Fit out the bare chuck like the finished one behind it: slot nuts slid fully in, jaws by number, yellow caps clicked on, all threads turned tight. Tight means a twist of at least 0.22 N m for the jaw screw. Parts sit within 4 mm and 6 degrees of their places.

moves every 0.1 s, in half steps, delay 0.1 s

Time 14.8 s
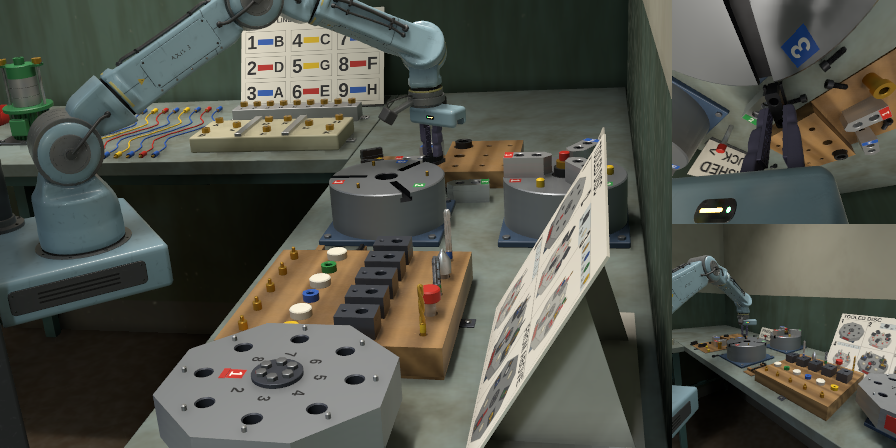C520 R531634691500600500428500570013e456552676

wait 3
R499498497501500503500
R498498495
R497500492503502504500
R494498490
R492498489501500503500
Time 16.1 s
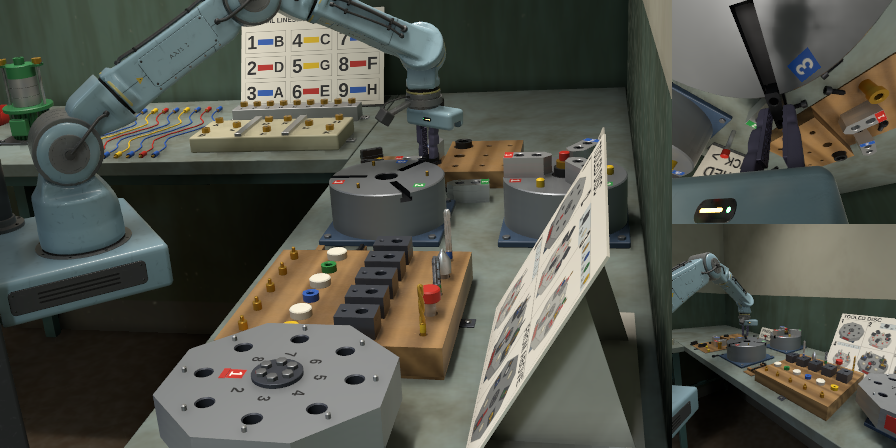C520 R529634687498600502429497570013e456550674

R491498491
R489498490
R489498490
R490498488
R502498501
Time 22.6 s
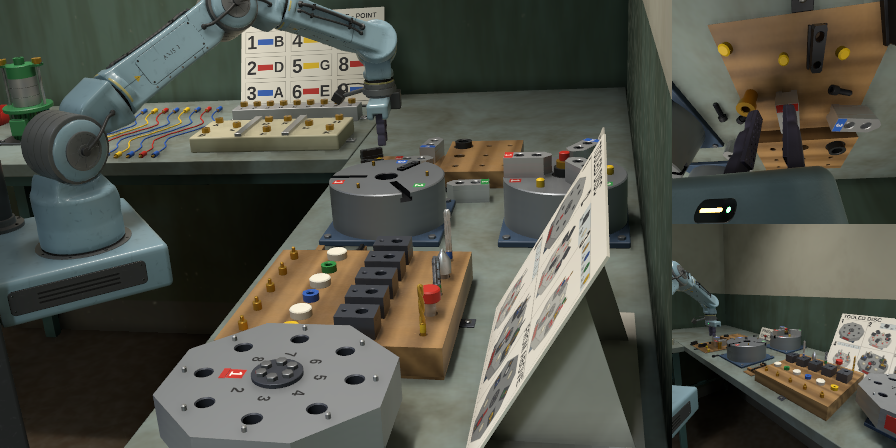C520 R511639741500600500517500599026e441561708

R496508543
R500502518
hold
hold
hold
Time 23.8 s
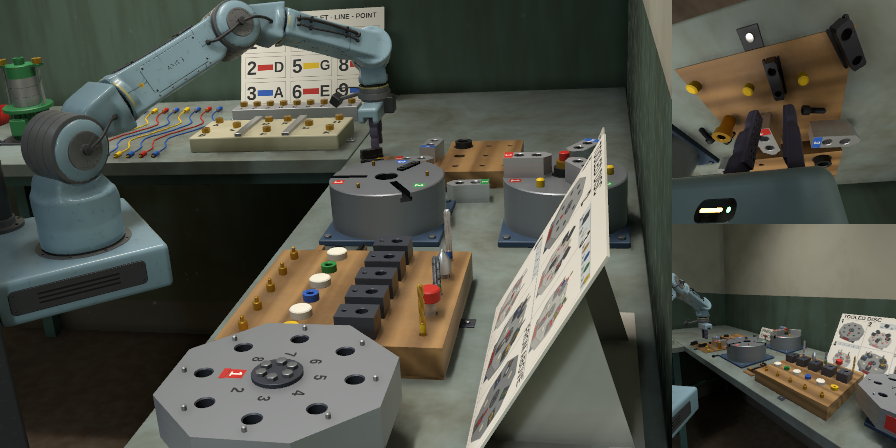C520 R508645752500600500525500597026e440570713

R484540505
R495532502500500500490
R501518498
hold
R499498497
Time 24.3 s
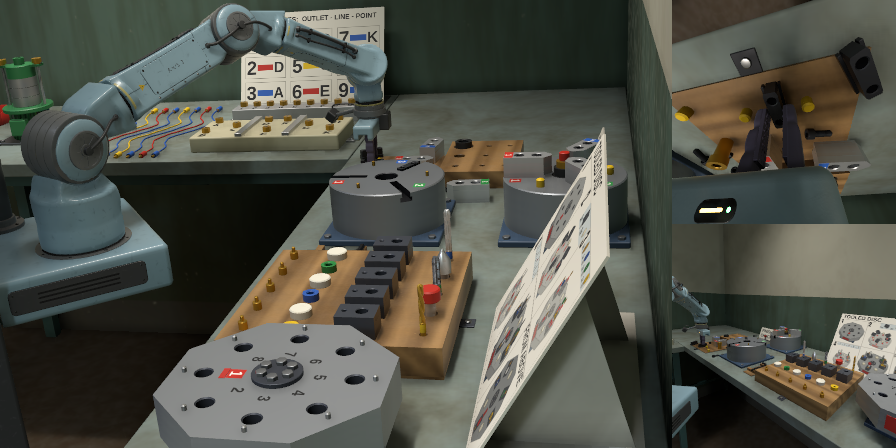C520 R505653753500600501526499597016e439572715

R498500499500500500484
R500500500
hold
hold
hold
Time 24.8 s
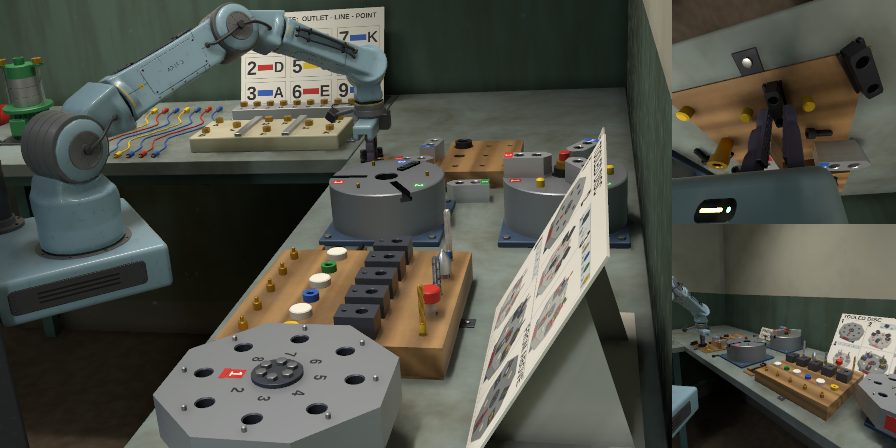C520 R505653753500600501526499597013e439571715

hold
R500488500
R498474495
R491458478e481458497
R485454459e475438492
R473460433e473418478
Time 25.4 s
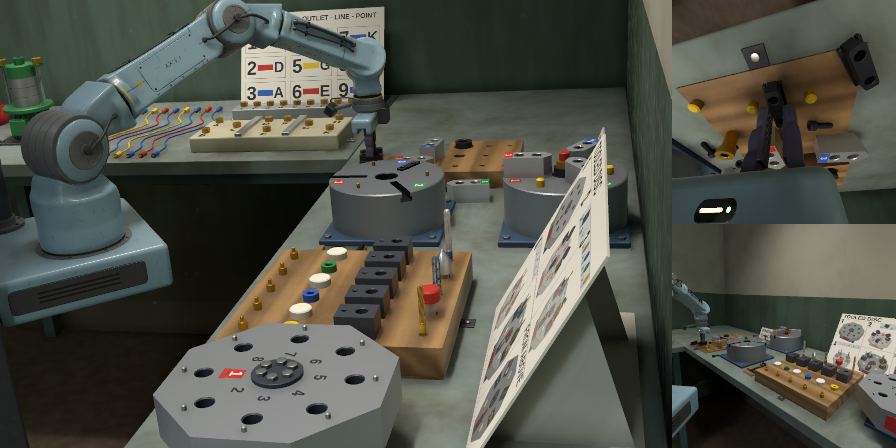C520 R504647750500600501526499597013e436562714

R468472408
R462482396
R460486393
R457488389
R459486390
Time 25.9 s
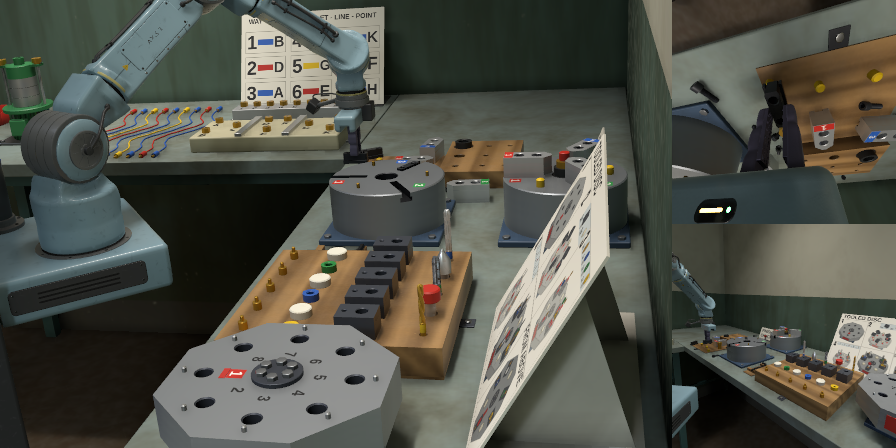C520 R495641726500600501526499597013e430544705

R460488388
R459488390
R459488390
R461486391498498499500
R463486399
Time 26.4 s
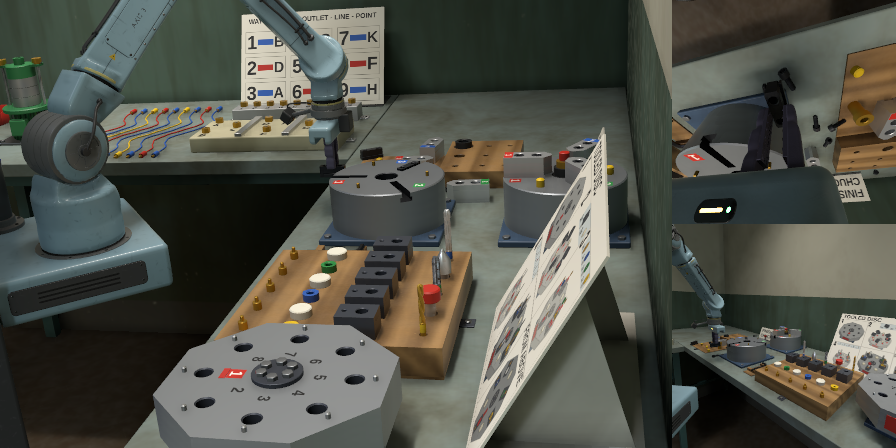C520 R484637696500600501526499597013e427527689

R468488412
R478490437
R487494464
R494496481
hold
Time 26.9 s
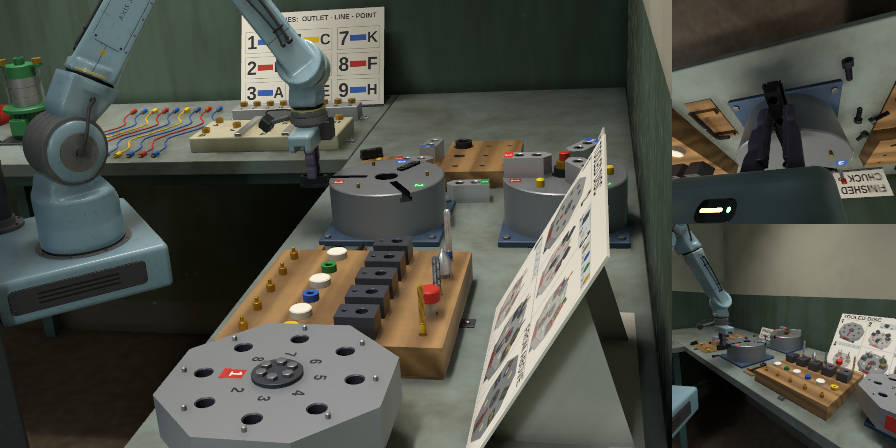C520 R476634676500600501525499597013e424520677

hold
hold
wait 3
R502500501
R504498502
R506498501
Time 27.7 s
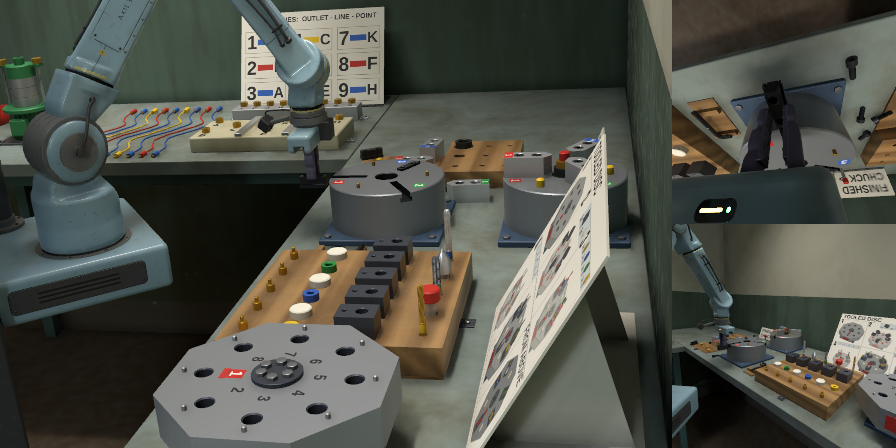C520 R476634675500600500525500597013e424520677

R507498499
R508498497499500502500
R510498498
R510500498
R511500496
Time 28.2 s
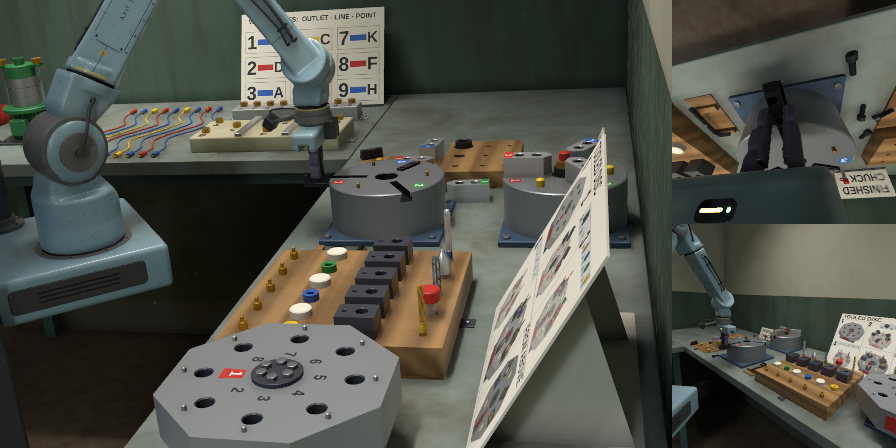C520 R478634675499600500525500597013e425520677

R511500496
R511500496
R510500498
R510500498
R510500498
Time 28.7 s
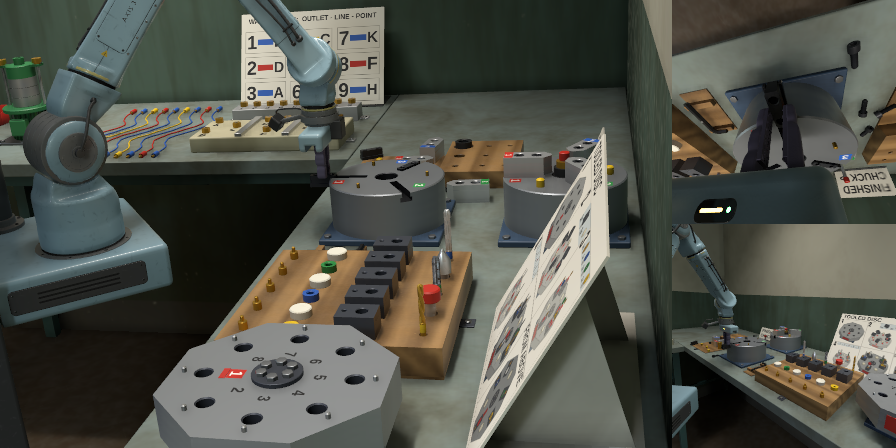C520 R481634674499600500525500597013e427522677

R511500496
R513500497
R513500497
R510500498
R510500498
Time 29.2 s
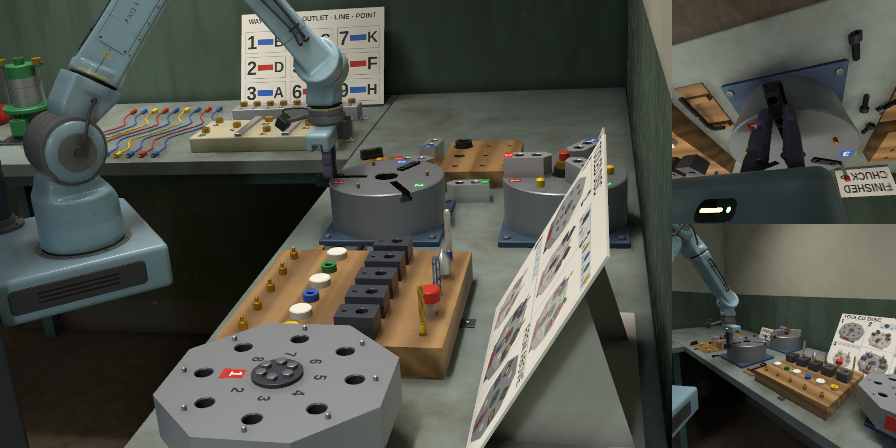C520 R484634673499600500525500597013e429523677

R510500498
R511500496
R511500496
R511500496
R510500498
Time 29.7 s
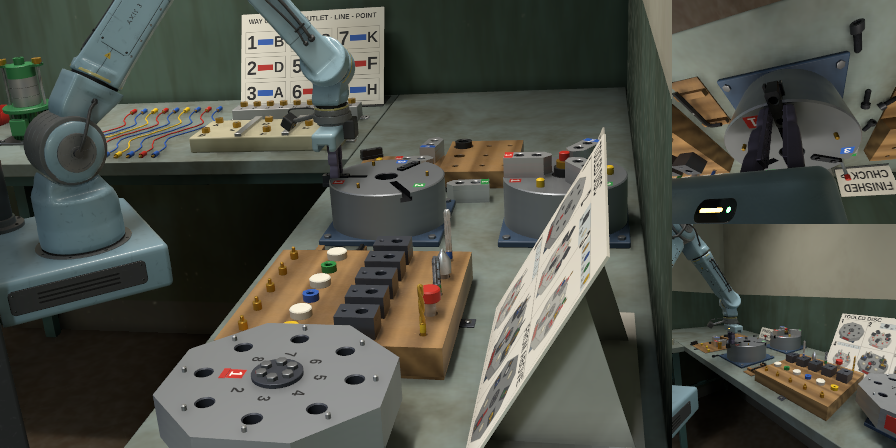C520 R487634672499600500525500597013e431524677

R510500498
R513500497
R513500497
R510500498
R510500498
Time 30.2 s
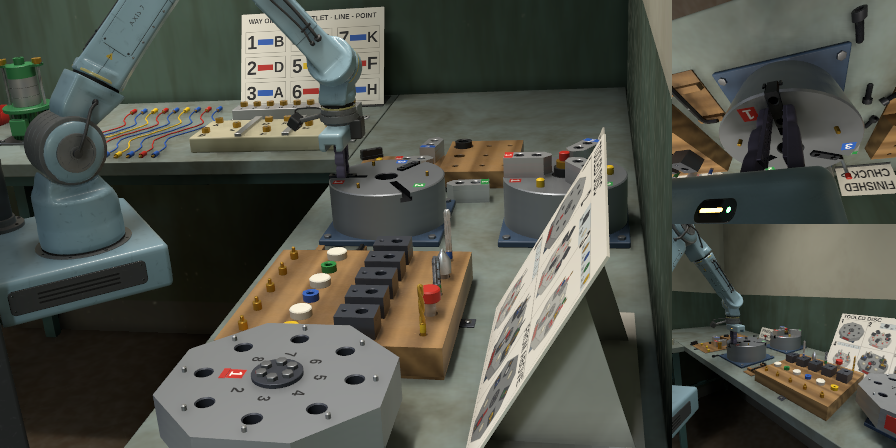C520 R490634672499600500525500597013e432525676

R511500496
R511500496
R510500498
R510500498
R511500496
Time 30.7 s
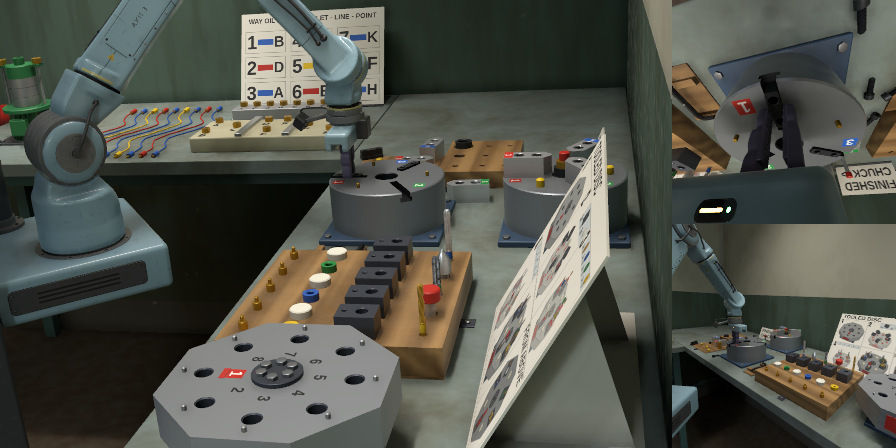C520 R492634671499600500525500597013e434526676

R511500496
R508500497
R505500498
R504500500
hold
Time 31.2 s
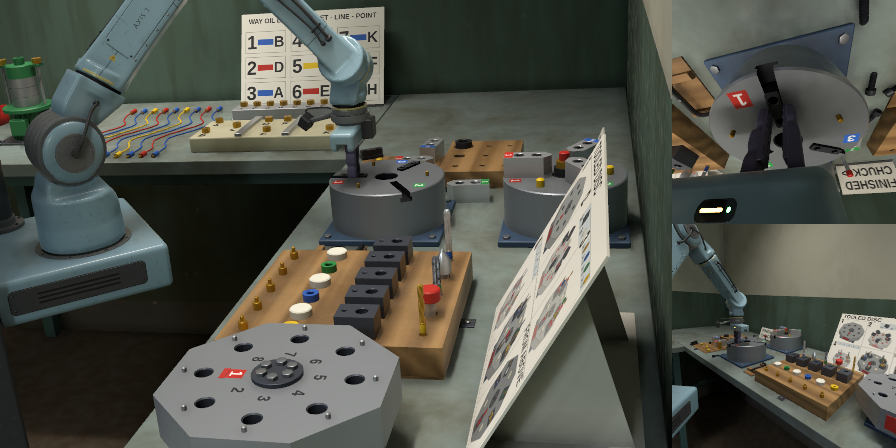C520 R495634670499600500525500597013e435527676

hold
R500500500
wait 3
R500500500500500500510
R500500500500500500509
hold
hold
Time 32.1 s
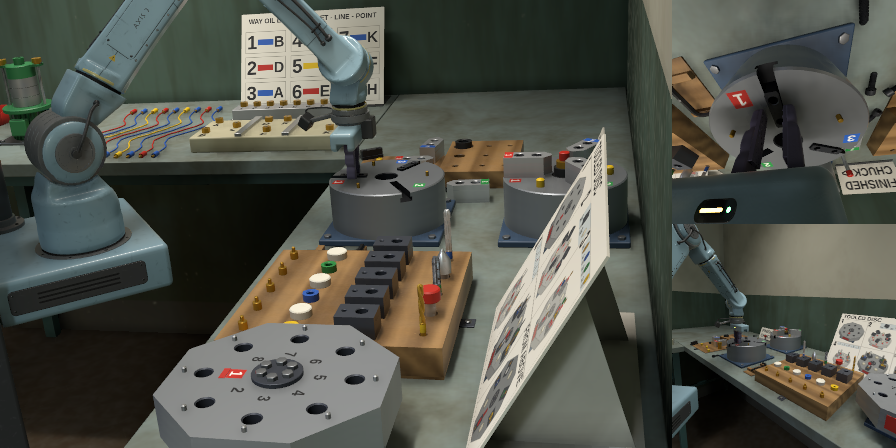C520 R495634670499600500525500597023e435527676

hold
hold
R503488504
R504476511500502500500
R505470534500510500500
R506474559500520500503
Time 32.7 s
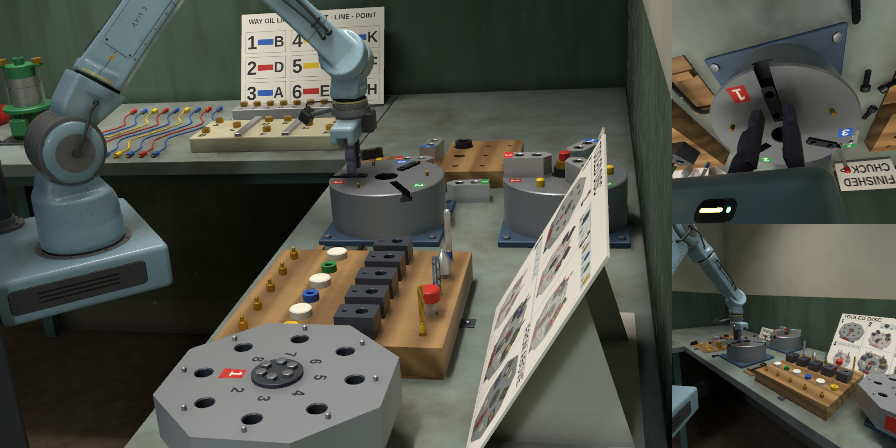C520 R495631672499600500527500596023e434526676

R507490584500544500500
R510502601500568500500
R510512606500584500500
R508516600500590500500
R508518600500592500500
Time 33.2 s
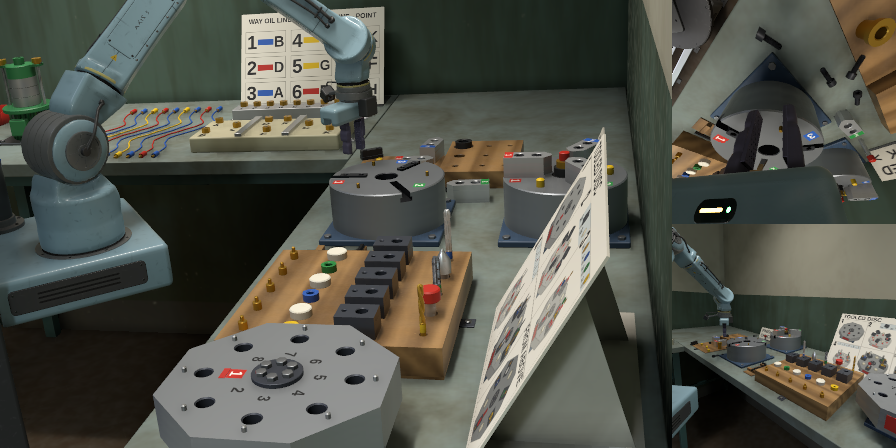C520 R498630697499600500575500566026e430532693

R509520598500592500500
R510520597502592501500
R509518598502592501500
R508520600500594500500
R506520599501594498500
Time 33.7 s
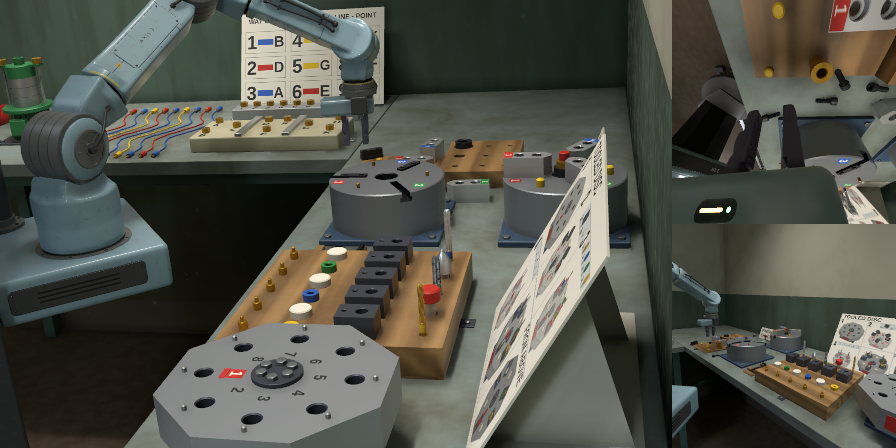C520 R500635724499600500599501485026e426549714

R508518596501592498500
R509516589500586500500e500582540
R512518593500588500500e503604539
R513518600501588498500e513618531
R509516589503564499500e521600511
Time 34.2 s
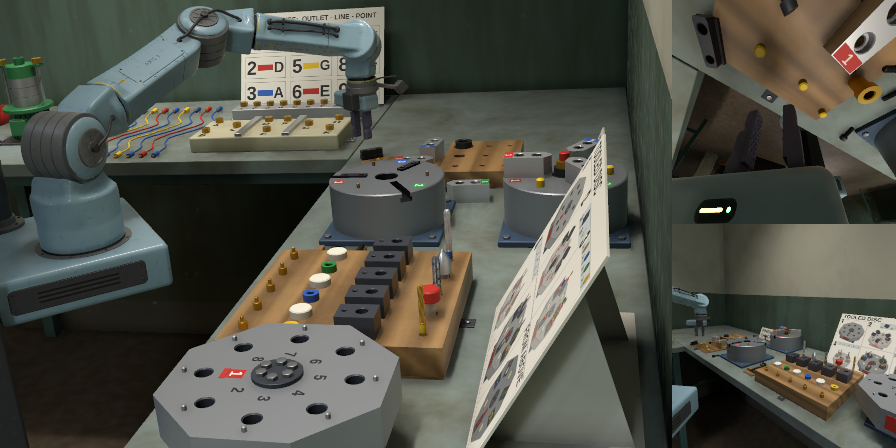C520 R503640751500600499553499415026e425573727

R506514572502540501500e537570489
R507512562500526500500
R509506545501514498500
R508502529
R505500512
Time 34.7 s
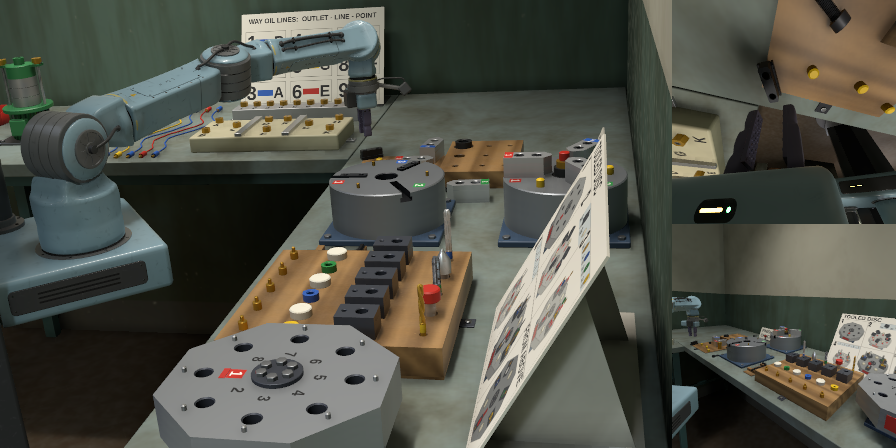C520 R504643769500600499525499403026e435592725

R504500502
hold
hold
hold
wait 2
R496512500
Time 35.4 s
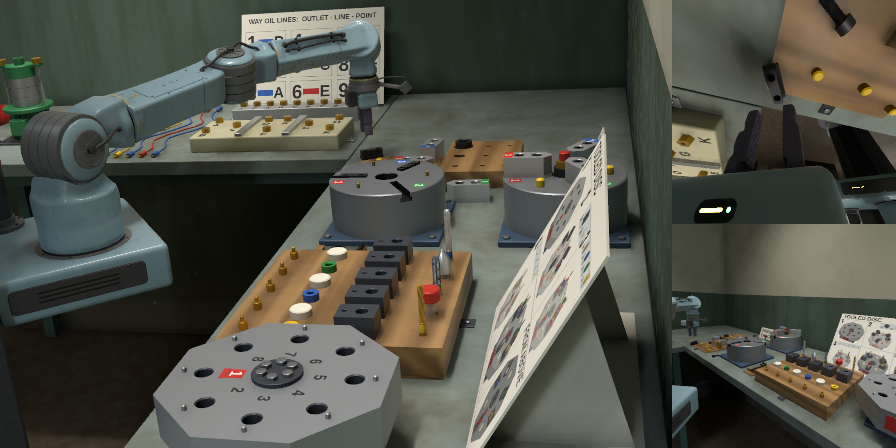C520 R504643770500600500525500403026e437593723

R491526500
R487540500497502501500
R487546498
R492544498498500499500
R496532500498500499490
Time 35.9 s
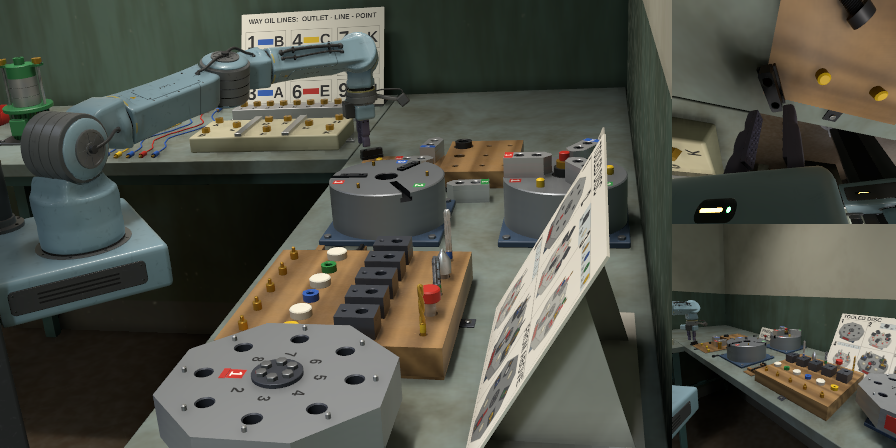C520 R502651769500600499524499403026e433596726

R499518502
hold
hold
R500500500500500500484
hold
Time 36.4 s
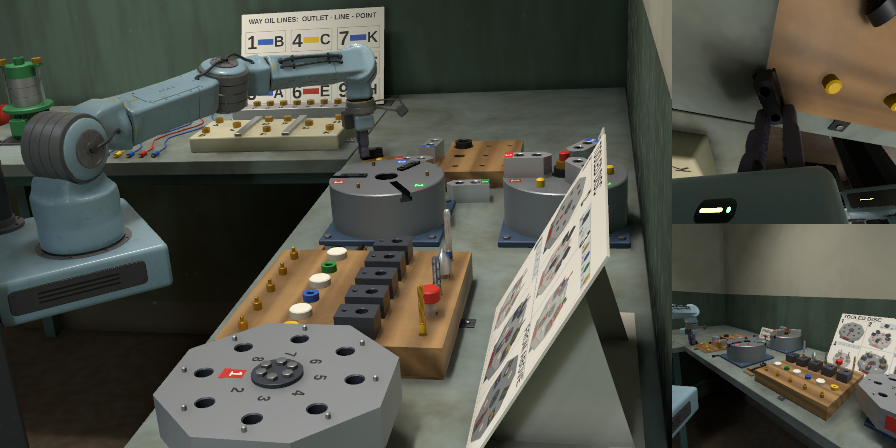C520 R501655770500600498524498403016e432598727

R500500500
hold
hold
hold
R500486500
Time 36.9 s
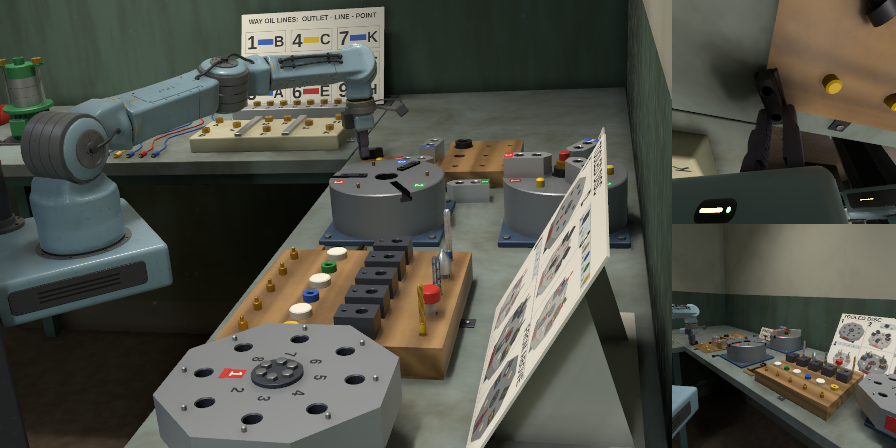C520 R501655770500600498524498403014e432598727

R501468498
R501444489
R504432473
R508434444
R513446417e469448513
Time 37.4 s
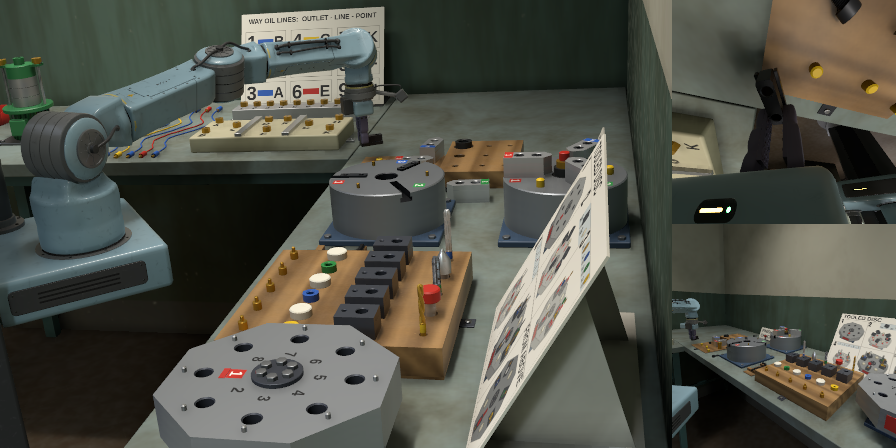C520 R502643766501600498524498403014e428588728

R514460395500498500500
R516472383500494500500
R517480372500478500500
R517486377499458502500
R519488373497440501500
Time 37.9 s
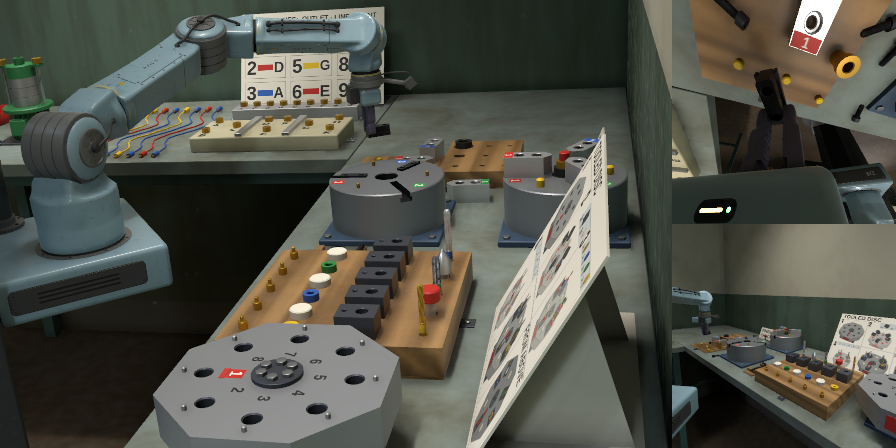C520 R506634739501600499531499405014e424576728

R521490374499428502500e527444460
R519492373499422502500e533444452
R519492373500422500500e538442443
R519492373500422500500
R520492376500424500500
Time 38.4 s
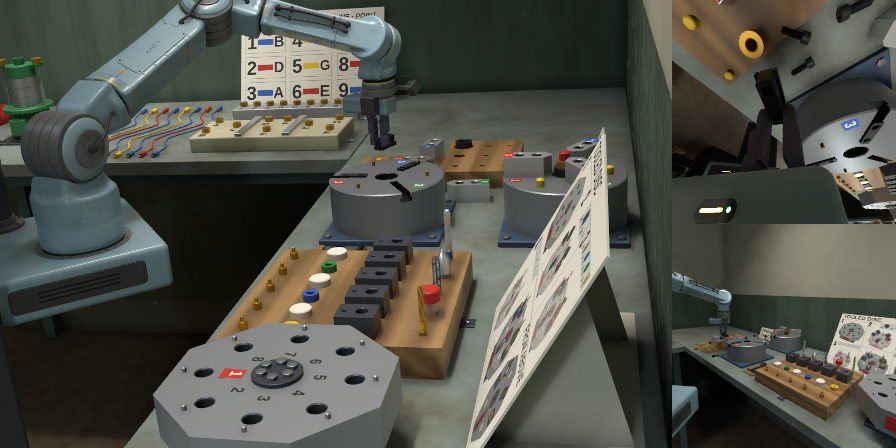C520 R510632704500600499583499444014e431560717

R520494371499424502500
R519494373499424502500
R520494376500432500500
R517494377500446500500
R518496375500466500500e540490424
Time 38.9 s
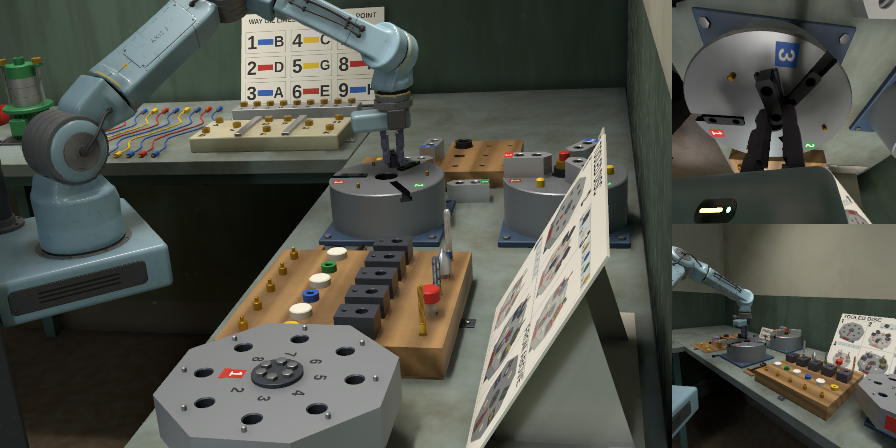C520 R515630669500600499599500511014e443547694

R520496376500486500500
R517498381
R515500385
R513512412
R508524439
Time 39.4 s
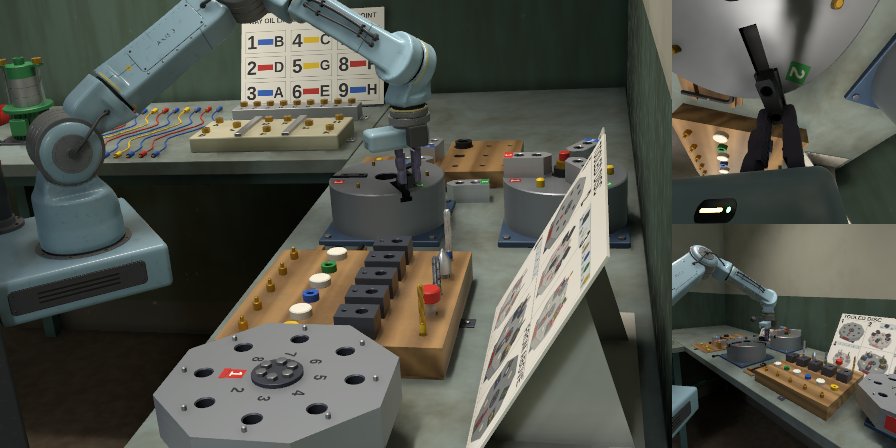C520 R519630636500600500596501527014e454546673

R504528469
R501530489
R500520500
hold
hold
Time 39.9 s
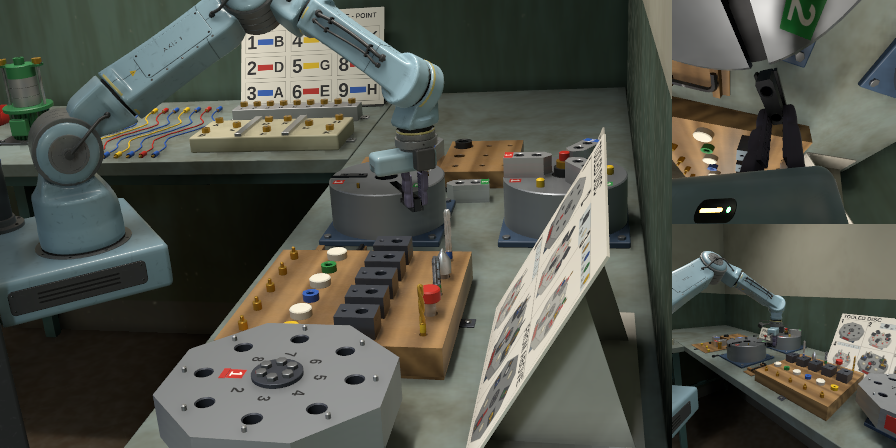C520 R521637628500600499596501527014e458550668

hold
R500500500
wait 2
R499500502
R500500504502500501500
R498500508
R497500510
R496498512
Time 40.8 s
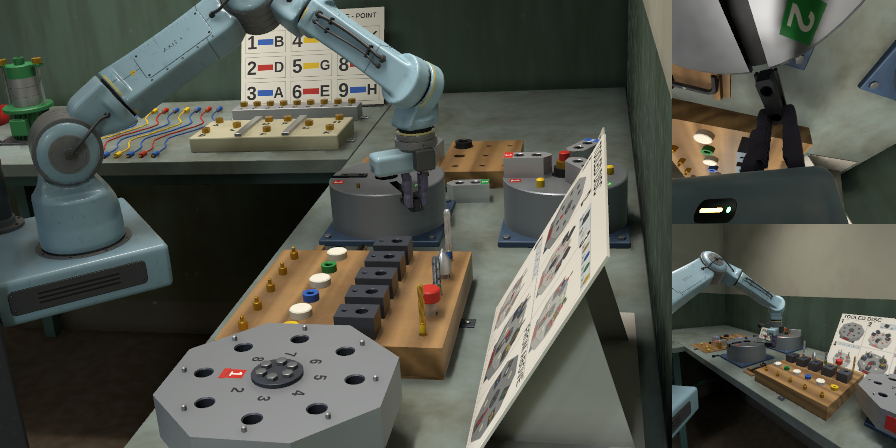C520 R520637629499600500596501526014e458550668

R497498510501498498500
R497500510
R496500512
R496500513
R496500512
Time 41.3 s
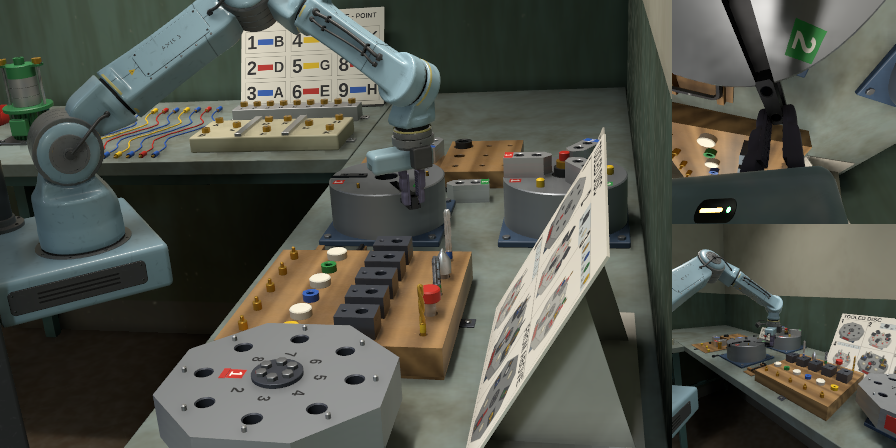C520 R520637632500600501596500527014e457549670

R497500510
R497500510
R496500512
R497500510
R497502510
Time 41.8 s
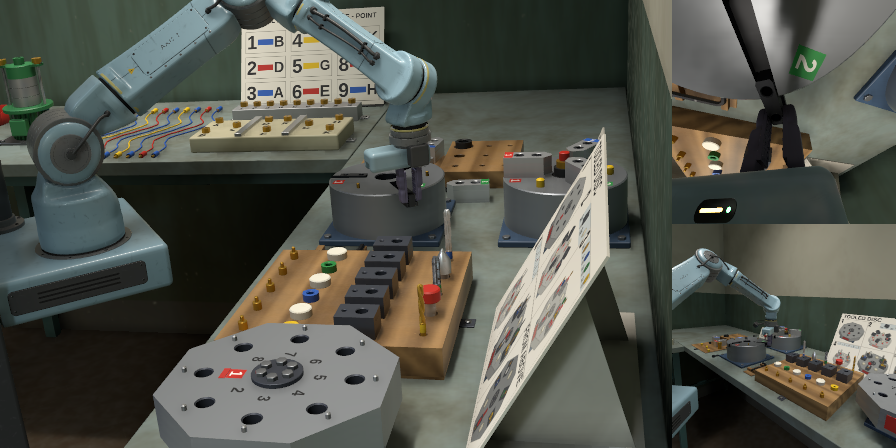C520 R519637635500600501596500527014e456549672

R497502510
R496502512
R497502510
R498502508
R498502508
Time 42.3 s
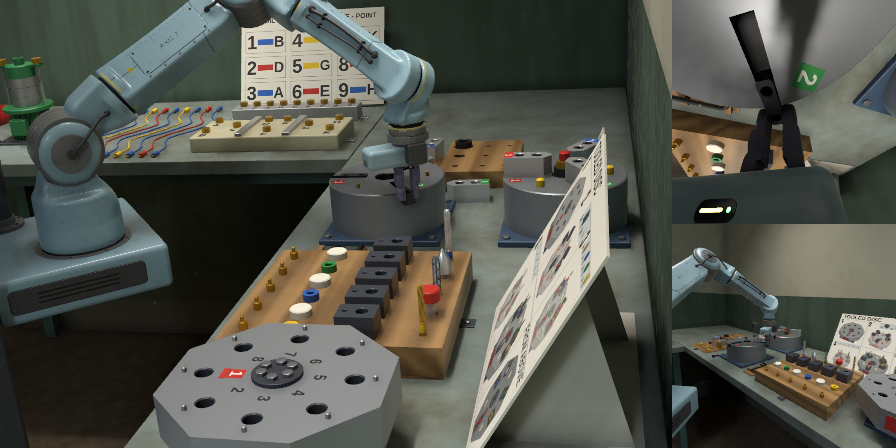C520 R518637637500600500596500527014e455548674

hold
hold
hold
R499502502500500500510
R499502502500500500508
hold
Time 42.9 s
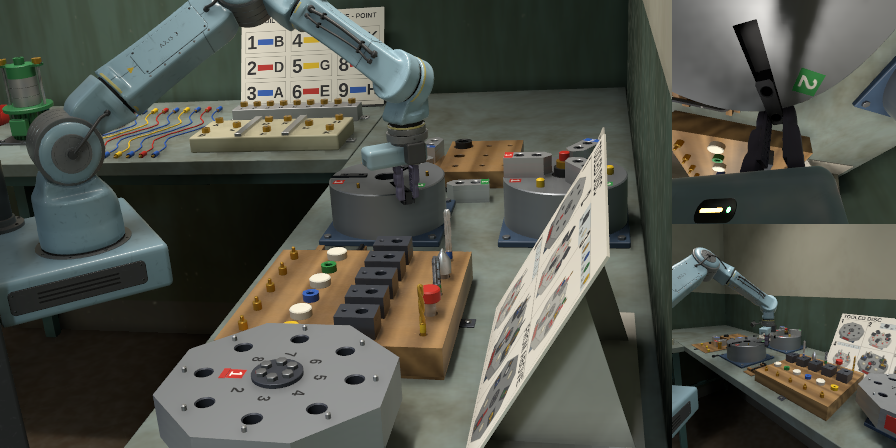C520 R518637638500600500596500527015e454548674

hold
hold
hold
R503486499
R504474497
R502474487
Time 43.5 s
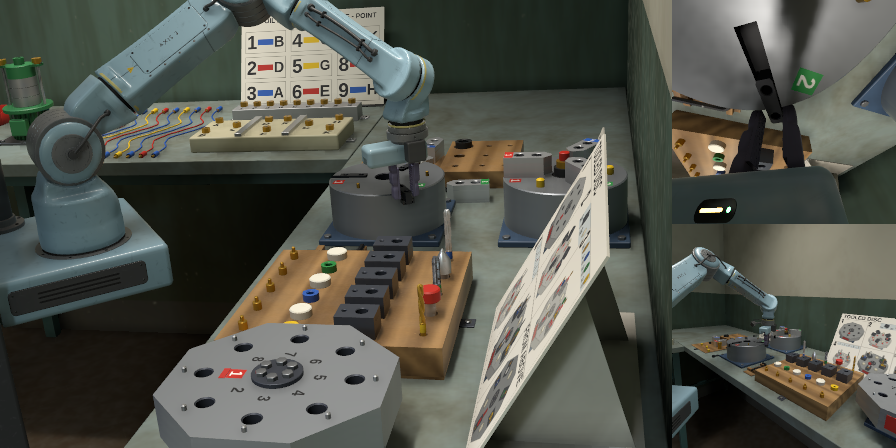C520 R518635638500600501596500527022e454548674

R502482474
R502496465e508504484
R500506464500502500478
R498512486
R496510504
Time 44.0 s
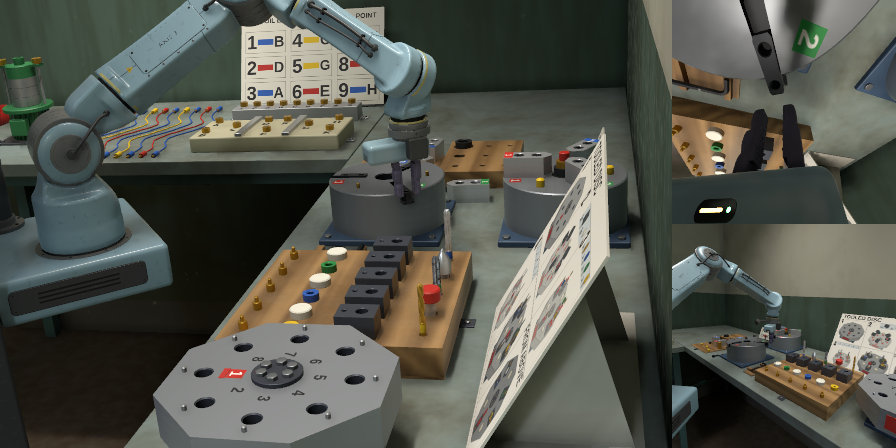C520 R518633631500600500596500526014e455547671

R497508510
hold
hold
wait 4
R499500502
R498500504
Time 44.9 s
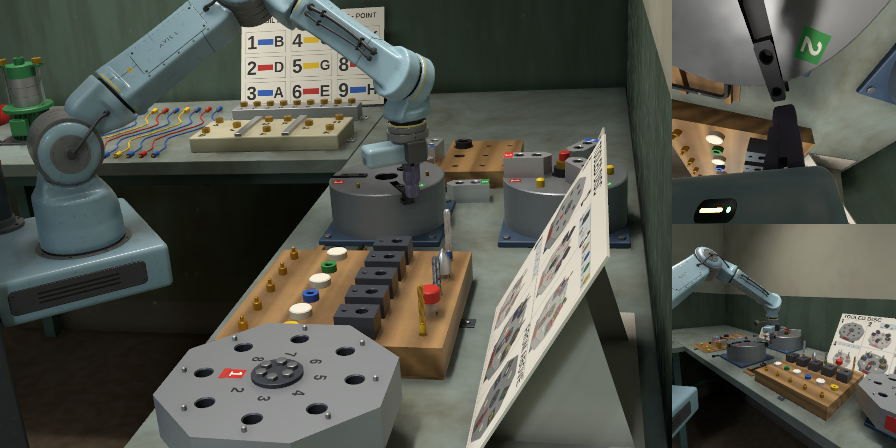C520 R518634632500600500596500526000e455547671

R497500505
R499500506
R499500506
R498500508
R497498510
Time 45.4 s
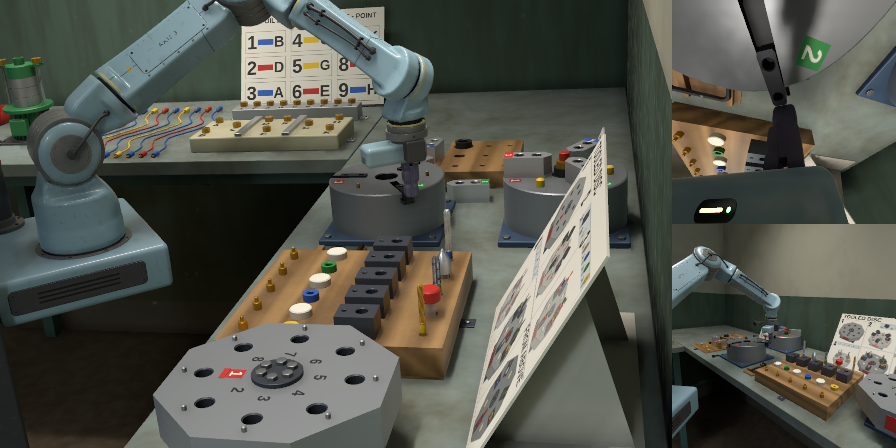C520 R517634634500600500596500526000e454547673

R496498512
R497500510
R497502510
R496502512
R495500511
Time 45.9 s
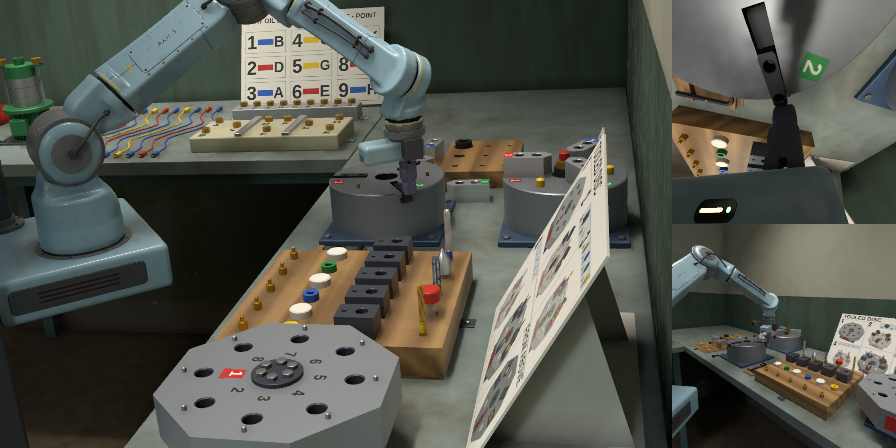C520 R516634637500600500596500526000e453546675

R496500509
R497500510
R497500510
R497500510499498502500
R497500510
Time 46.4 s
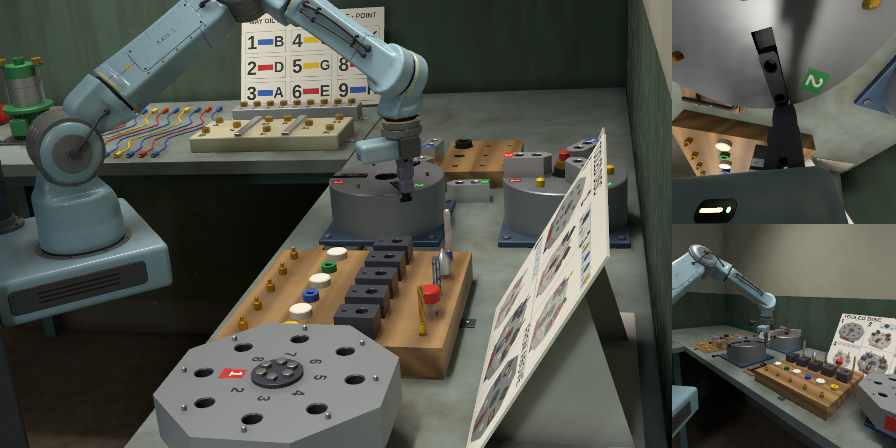C520 R515634639500600500596500526000e452546676

R497502510500500500500
R497500510
R498500508
R498500508
R497500505
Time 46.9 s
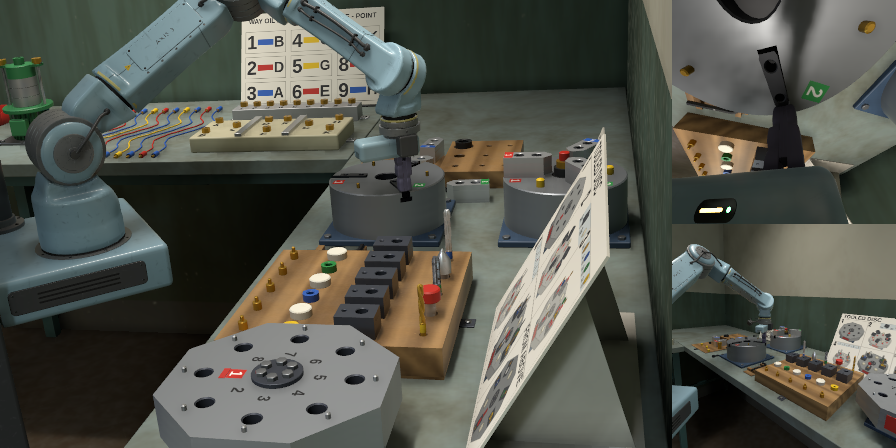C520 R515634642500600500596500527000e451546678

R498500504
hold
hold
R500488500
R503476499
R509468509
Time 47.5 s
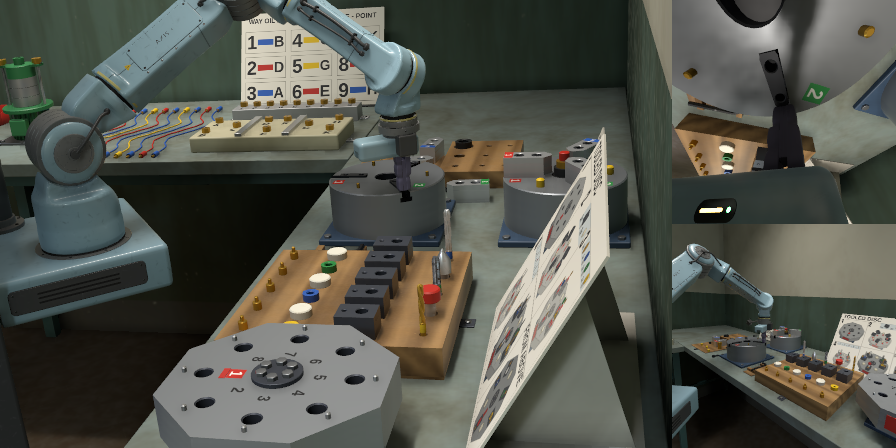C520 R515633642500600500596500527000e451545678

R518470527501504498540
R529478559505510494540
R535492587511518492540
R538502606514528489540
R539506614520536487529e491526549
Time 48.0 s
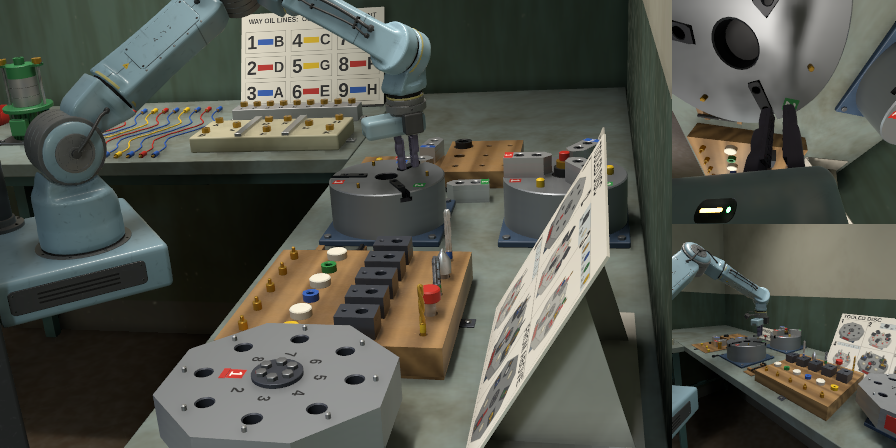C520 R521627654504600504598496519018e449545682

R541506619525540486500
R544504618525540486500
R543504615526538488500
R542506617528538489500
R542510617530538490500
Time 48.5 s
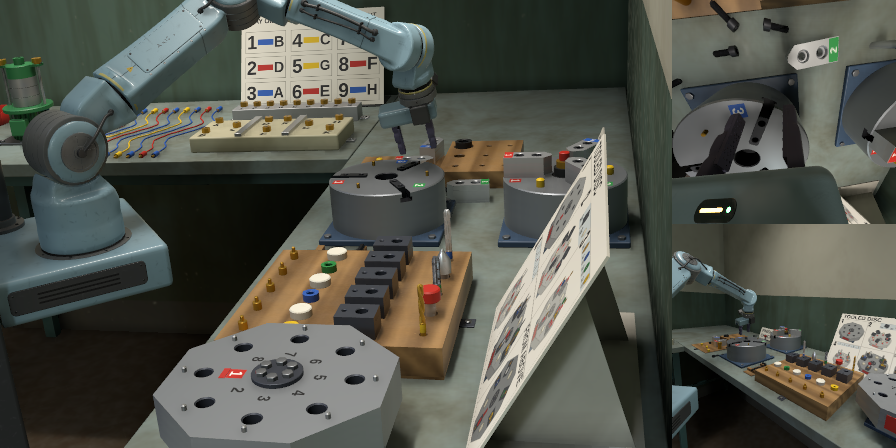C520 R532628686520596520597484481047e447552694

R540512616531538491500
R542518617535538493500
R542524613534536495500
R541530610533532496500
R539532609531528496500e512570526
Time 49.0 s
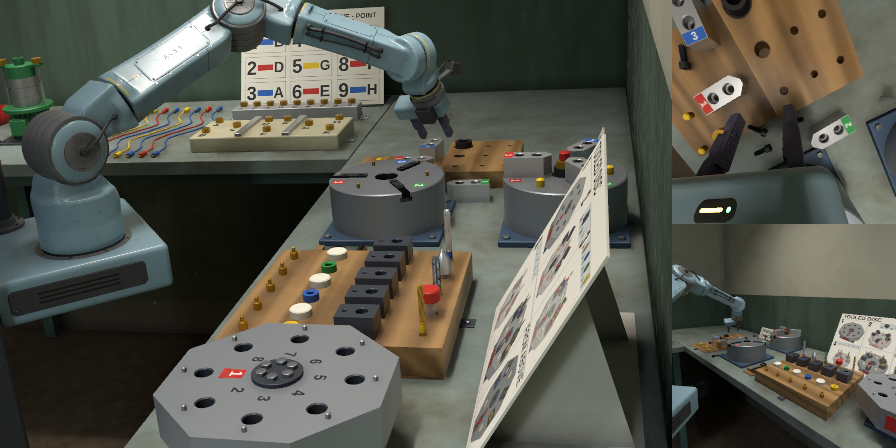C520 R544633718536585537582490444047e447565704

R537530597523520498500e512572517
R531528585514512498500e516572508
R523518556508506497500
R513508536
R508502515
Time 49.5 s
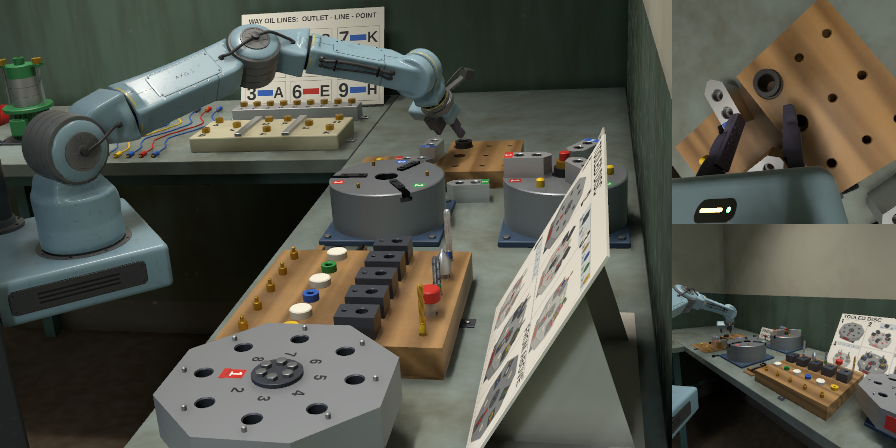C520 R552640743544577546572500430047e451583707

hold
hold
hold
hold
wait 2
R507504504
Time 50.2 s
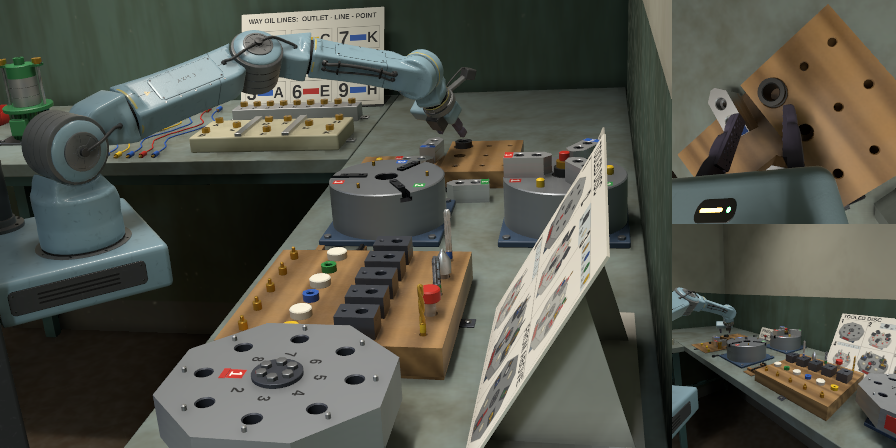C520 R553641744545577546571500430047e451585707

R514512507
R522524513
R525530517
R519528516
R510520512500500500491
